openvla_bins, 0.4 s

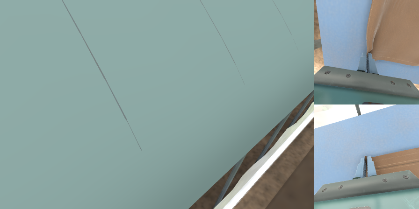R 568 -19 1615, 38 91 16, -77 40 -49, 7. L 381 -300 1897, -1 76 65, -78 40 -48, 4. Base. Camera 1065, 2 -75 -66

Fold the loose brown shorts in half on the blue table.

124 119 113 130 129 129 9 120 107 96 128 128 130 0 128 128 128
